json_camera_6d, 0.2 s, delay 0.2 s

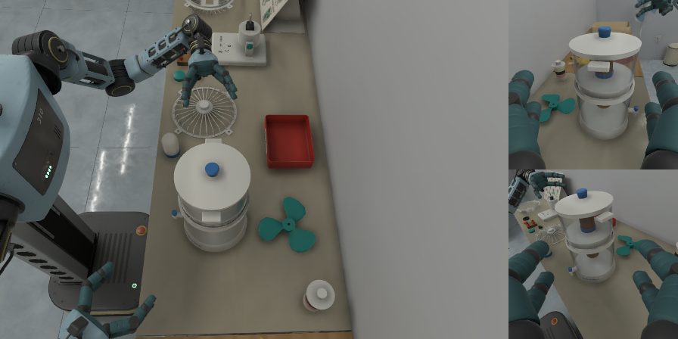R -245 229 704, 50 -56 66, 81 57 -12, 87, tips 19 -51 131, 19 52 131, -19 52 131, -19 -52 131. L -121 -201 986, 20 92 -33, -98 17 -11, 112, tips 19 66 131, 19 -66 131, -19 -66 131, -19 66 131. Base. Camera 1100, 7 -49 -87
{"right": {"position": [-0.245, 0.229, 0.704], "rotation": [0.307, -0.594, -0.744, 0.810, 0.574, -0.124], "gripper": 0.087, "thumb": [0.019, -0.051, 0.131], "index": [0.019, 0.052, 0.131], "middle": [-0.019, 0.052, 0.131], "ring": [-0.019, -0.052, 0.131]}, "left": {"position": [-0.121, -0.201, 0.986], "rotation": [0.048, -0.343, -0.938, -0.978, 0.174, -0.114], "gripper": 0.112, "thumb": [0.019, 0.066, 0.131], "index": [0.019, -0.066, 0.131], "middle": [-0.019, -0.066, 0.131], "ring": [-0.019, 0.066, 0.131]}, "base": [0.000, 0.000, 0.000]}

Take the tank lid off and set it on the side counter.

{"right": {"position": [-0.188, 0.156, 0.734], "rotation": [0.205, -0.694, -0.690, 0.955, 0.296, -0.014], "gripper": 0.053, "thumb": [0.019, -0.032, 0.131], "index": [0.019, 0.035, 0.131], "middle": [-0.019, 0.035, 0.131], "ring": [-0.019, -0.035, 0.131]}, "left": {"position": [-0.121, -0.201, 0.986], "rotation": [0.049, -0.342, -0.938, -0.978, 0.174, -0.114], "gripper": 0.112, "thumb": [0.019, 0.066, 0.131], "index": [0.019, -0.066, 0.131], "middle": [-0.019, -0.066, 0.131], "ring": [-0.019, 0.066, 0.131]}, "base": [0.000, 0.000, 0.000]}
